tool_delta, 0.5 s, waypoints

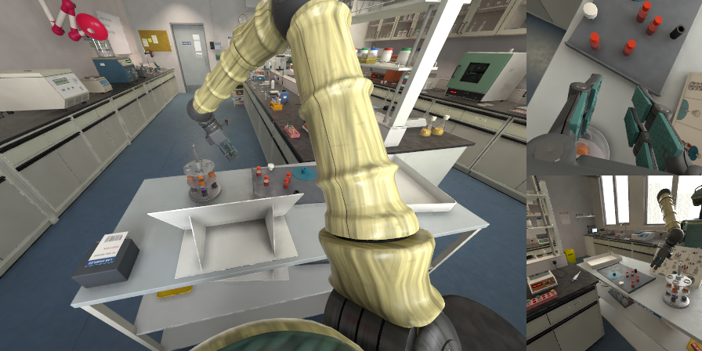R -144 394 709, 42 90 14, 32 0 -95, 41. Base. Head -37 36. Camera 607, 0 59 81, 100 0 0

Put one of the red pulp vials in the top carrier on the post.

R574525673503471492500 B500500500
